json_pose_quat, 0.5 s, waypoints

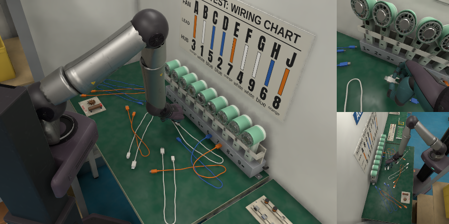R 454 -262 46, 25 26 -93, 72 -69 0, 4, tips 18 33 106, 19 59 108, 7 45 63, -10 42 56, -22 41 51. Base. Camera -459 -472 901, 73 17 -66, 24 -97 1
{"arm": {"position": [0.454, -0.262, 0.046], "rotation": [0.070, -0.904, -0.385, -0.169], "gripper": 0.004, "thumb": [0.018, 0.033, 0.106], "index": [0.019, 0.059, 0.108], "middle": [0.007, 0.045, 0.063], "ring": [-0.010, 0.042, 0.056], "little": [-0.022, 0.041, 0.051]}, "base": [0.000, 0.000, 0.000]}

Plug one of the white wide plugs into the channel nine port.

{"arm": {"position": [0.351, -0.342, 0.074], "rotation": [0.027, -0.967, -0.111, -0.229], "gripper": 0.000, "thumb": [0.019, 0.044, 0.100], "index": [0.021, 0.046, 0.100], "ring": [-0.011, 0.042, 0.056], "little": [-0.022, 0.042, 0.051]}}
